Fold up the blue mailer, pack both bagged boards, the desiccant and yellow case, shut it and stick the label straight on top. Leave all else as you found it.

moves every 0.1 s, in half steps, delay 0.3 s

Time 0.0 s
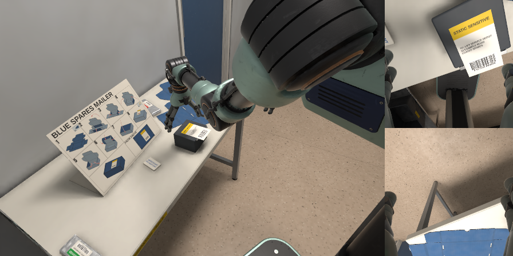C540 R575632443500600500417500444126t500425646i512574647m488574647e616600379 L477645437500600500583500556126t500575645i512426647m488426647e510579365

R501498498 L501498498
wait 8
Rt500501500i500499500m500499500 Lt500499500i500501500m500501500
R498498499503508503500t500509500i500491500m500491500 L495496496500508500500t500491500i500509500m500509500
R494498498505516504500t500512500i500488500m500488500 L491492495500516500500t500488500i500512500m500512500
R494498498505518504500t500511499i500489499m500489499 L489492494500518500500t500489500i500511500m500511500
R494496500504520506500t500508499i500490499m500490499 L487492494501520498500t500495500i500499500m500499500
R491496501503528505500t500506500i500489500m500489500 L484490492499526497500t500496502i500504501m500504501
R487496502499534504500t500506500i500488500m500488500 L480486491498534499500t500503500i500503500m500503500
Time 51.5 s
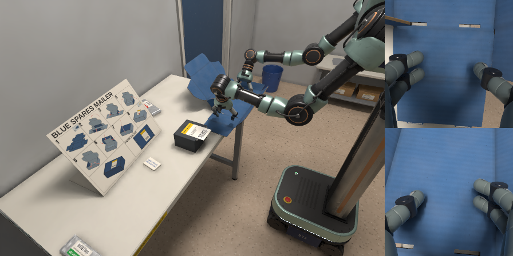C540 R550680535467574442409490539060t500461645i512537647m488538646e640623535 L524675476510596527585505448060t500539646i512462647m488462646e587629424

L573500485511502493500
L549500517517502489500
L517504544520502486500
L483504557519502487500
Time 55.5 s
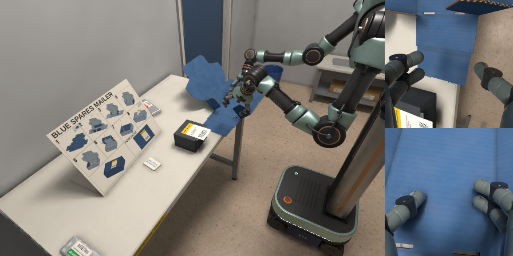C540 R550680535467574442409490539059t500461646i512537647m488538647e640623535 L535657467470587540577546456060t500540646i512462646m488462646e609634397

L531524460500490536500
Rm500501500 L528524461500490536500
Rm500501499 L524520468500492530500
L513510486501496515500
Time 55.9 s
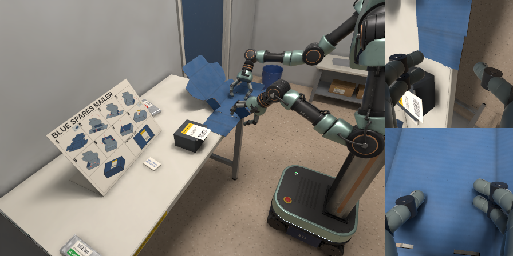C540 R550680535467574442409490539059t500461646i512537647m488538647e640623535 L540662457446575537565566462060t500540646i512462646m488462646e631631384

L503502497
Rm500500501
Rm500499501
L499500502
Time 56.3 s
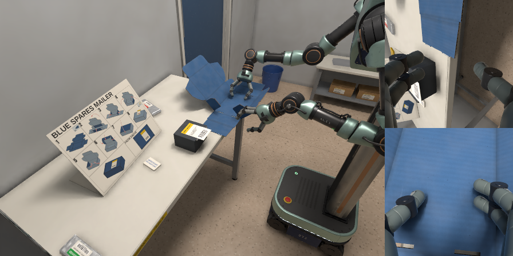C540 R550680535467574442409490539059t500462646i512537647m488539646e640623535 L543664453435567536557574465060t500540646i512462646m488462646e642628382

Rm500499500
L499500502
hold
Rt500499501 L499500502
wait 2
Rt500499500 L499500502
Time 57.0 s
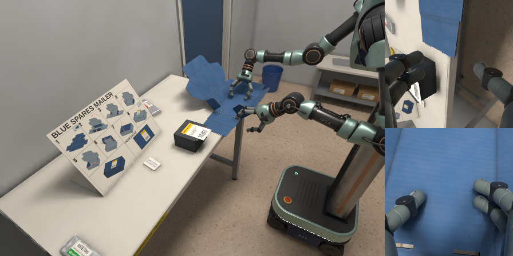C540 R550680535467574442409490539060t500461646i512537647m488538647e640623535 L543664453435567536557574465060t500540646i512462646m488462646e642628382

L497502503501502503500
L495508509503504503500
L494514513505504504500
Rt500499501 L490518518508504507500
L487524519511506510500
L487528519513506513500
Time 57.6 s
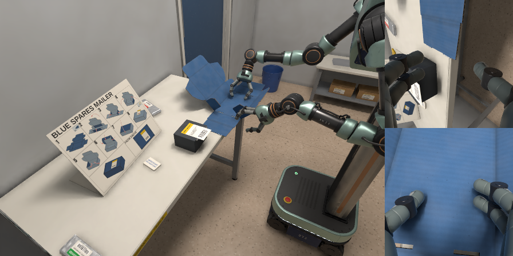C540 R550680535467574442409490540060t500461645i512537647m488538647e640623535 L542666455434565539555576466060t500540646i512462646m488462646e642629383

L485528518514506515500
L486528516515504518500
L488528511515502518500
L490530505514498520500
